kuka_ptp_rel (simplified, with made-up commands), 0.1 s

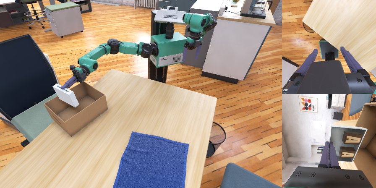R joints 56 112 -63 63 -78 5 91, 395 -791 993, 69 -72 -7, -5 5 -100, 2. L joints 147 6 -102 71 145 -104 67, 390 -26 1019, 0 0 -100, 0 -100 0, 80. Torso joints 530. Camera 1165 -629 1551, -70 25 -67, 33 94 0

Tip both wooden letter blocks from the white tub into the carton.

R: PTP_REL {A1 -1.47, A2 1.74, A3 -3.44, A4 1.97, A5 0.67, A6 -7.88, A7 1.52}
R: GRIP(0.0)
